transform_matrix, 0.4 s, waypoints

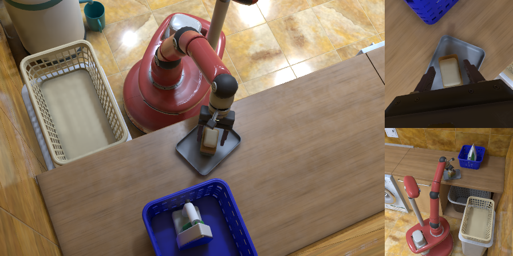R 476 307 982, 48 10 -87, 21 -98 1, 69. Camera 1032 299 2496, -35 -4 -94, -36 93 10
matrix: 0.854 0.209 0.477 0.476 0.185 -0.978 0.097 0.307 0.486 0.006 -0.874 0.982; gripper: 0.069

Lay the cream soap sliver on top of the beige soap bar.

matrix: 0.836 0.209 0.507 0.473 0.183 -0.978 0.101 0.306 0.517 0.008 -0.856 0.994; gripper: 0.096
